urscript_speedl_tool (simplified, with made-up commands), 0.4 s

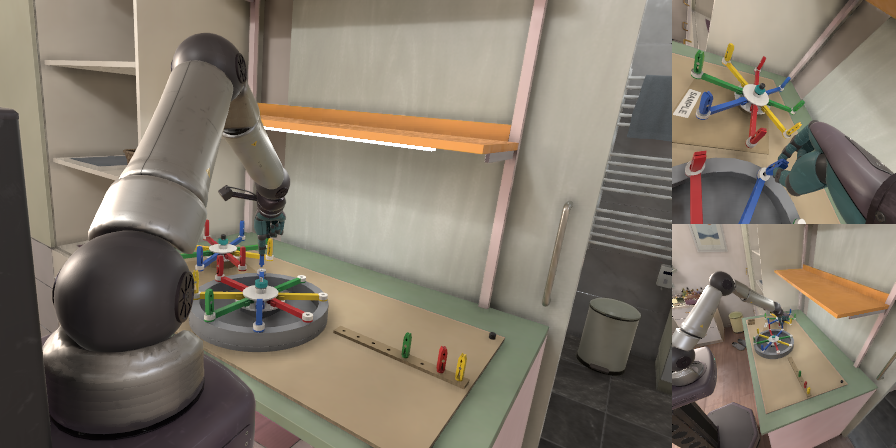R -160 362 1052, -1 100 7, -16 -7 98, 1, tips 15 35 124, 16 58 125, 7 45 63, -10 42 56, -22 42 51. Base. Camera 483, 2 26 97, 100 -8 0

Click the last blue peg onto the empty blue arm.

speedl(in_tool([-0.003, -0.005, 0.016, -0.01, 0.02, 0.05]), a=5)
rq_move(255)
set_thumb([0.000, 0.000, 0.000])
set_index([0.000, 0.000, 0.000])
set_middle([0.000, 0.000, 0.000])
set_ring([0.000, 0.000, 0.000])
set_little([0.000, 0.000, 0.000])
set_base([0.000, 0.000, 0.000])
